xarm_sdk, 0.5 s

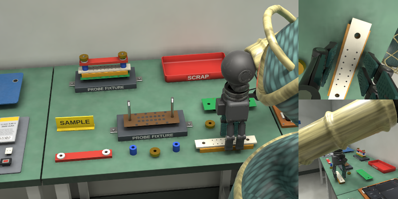R 481 -233 33, 0 0 -100, -87 50 0, 48. Camera -243 524 963, 66 -44 -61, -57 -82 -3
arm.set_servo_cartesian([481.3, -232.8, 33.2, 179.9, -0.1, -120.0])
arm.set_gripper_position(368)

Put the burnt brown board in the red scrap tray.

arm.set_servo_cartesian([533.0, -199.9, 104.8, 179.9, 0.0, -120.0])
arm.set_gripper_position(441)
